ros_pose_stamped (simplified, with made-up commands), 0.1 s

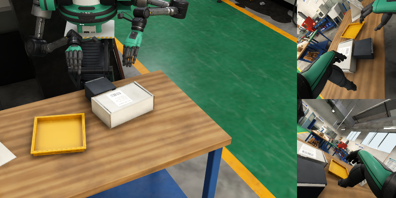R 527 -16 1006, 70 6 -71, 71 6 70, 73, tips 14 3 125, 21 91 126, 4 91 125, -12 91 121, -27 93 108. L 470 224 1030, 0 0 -100, -90 43 0, 94, tips 15 7 124, 21 -101 126, 4 -101 125, -12 -102 122, -28 -101 104. Base. Camera 2150 194 1973, -82 6 -57, 6 100 2
right_pose: {position: {x: 0.5270, y: -0.0158, z: 1.0063}, orientation: {x: 0.625, y: 0.682, z: 0.282, w: 0.256}}
right_gripper: {position: 0.0726}
right_thumb: {thumb_x: 0.0145, thumb_y: 0.0030, thumb_z: 0.1247}
right_index: {index_x: 0.0210, index_y: 0.0907, index_z: 0.1255}
right_middle: {middle_x: 0.0041, middle_y: 0.0905, middle_z: 0.1255}
right_ring: {ring_x: -0.0124, ring_y: 0.0908, ring_z: 0.1215}
right_little: {little_x: -0.0274, little_y: 0.0927, little_z: 0.1079}
left_pose: {position: {x: 0.4697, y: 0.2244, z: 1.0298}, orientation: {x: 0.535, y: -0.845, z: -0.001, w: 0.001}}
left_gripper: {position: 0.0938}
left_thumb: {thumb_x: 0.0150, thumb_y: 0.0075, thumb_z: 0.1242}
left_index: {index_x: 0.0206, index_y: -0.1014, index_z: 0.1256}
left_middle: {middle_x: 0.0040, middle_y: -0.1011, middle_z: 0.1254}
left_ring: {ring_x: -0.0122, ring_y: -0.1015, ring_z: 0.1221}
left_little: {little_x: -0.0282, little_y: -0.1013, little_z: 0.1040}
base: {forward: 0.0000, left: 0.0000, turn_left: 0.000}

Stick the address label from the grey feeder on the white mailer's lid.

finished: true
